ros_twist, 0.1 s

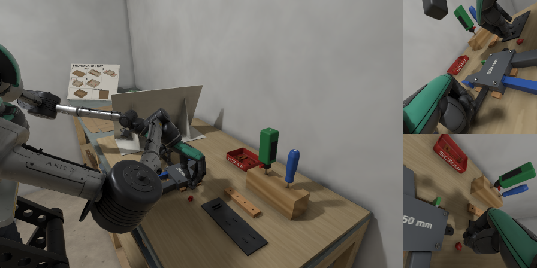R 501 -87 71, -15 -25 -96, 91 -40 -4, 0, tips 14 42 125, 21 51 126, 4 52 125, -12 51 122, -28 53 109. L 518 132 42, 21 -16 -96, -76 60 -27, 0, tips 21 -44 80, 18 -47 124, 7 -43 74, -10 -40 66, -23 -38 59. Base. Camera 190 -629 508, 49 77 -40, 84 -53 0

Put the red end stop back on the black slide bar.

right_twist: {linear: {x: -0.015, y: -0.027, z: 0.006}, angular: {x: -0.39, y: 0.21, z: -0.47}}
right_gripper: {position: 0.000}
right_thumb: {thumb_x: 0.000, thumb_y: 0.000, thumb_z: 0.000}
right_index: {index_x: 0.000, index_y: 0.000, index_z: 0.000}
right_middle: {middle_x: 0.000, middle_y: 0.000, middle_z: 0.000}
right_ring: {ring_x: 0.000, ring_y: 0.000, ring_z: 0.000}
right_little: {little_x: 0.000, little_y: 0.000, little_z: 0.000}
left_twist: {linear: {x: 0.000, y: 0.000, z: 0.000}, angular: {x: 0.00, y: 0.00, z: 0.00}}
left_gripper: {position: 0.000}
left_thumb: {thumb_x: 0.000, thumb_y: 0.000, thumb_z: 0.000}
left_index: {index_x: 0.000, index_y: 0.000, index_z: 0.000}
left_middle: {middle_x: 0.000, middle_y: 0.000, middle_z: 0.000}
left_ring: {ring_x: 0.000, ring_y: 0.000, ring_z: 0.000}
left_little: {little_x: 0.000, little_y: 0.000, little_z: 0.000}
cmd_vel: {linear: {x: 0.000, y: 0.000}, angular: {z: 0.00}}
